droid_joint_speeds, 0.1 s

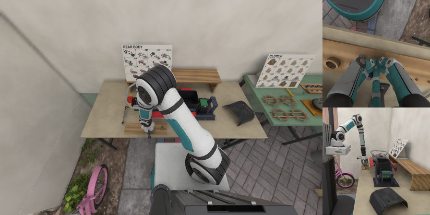R joints -47 45 123 -30 9 29, 359 291 25, 11 0 -99, 67 74 7, 8, tips 0 -12 146, 11 -3 146, 7 9 146, -7 10 147, -12 -4 146. Torso joints 713. Base. Head 0 57. Camera 11 189 906, 54 0 -84, 0 -100 0

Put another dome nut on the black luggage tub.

[0.06, -0.58, 0.23, 0.76, 0.33, -0.96, 1.00, 0.000, 0.000, 0.000, 0.000, 0.000, 0.000, 0.000, 0.000, 0.000, 0.000, 0.000, 0.000, 0.000, 0.000, 0.000, 0.000, 0.000, 0.000, 0.00, 0.00, 0.00]
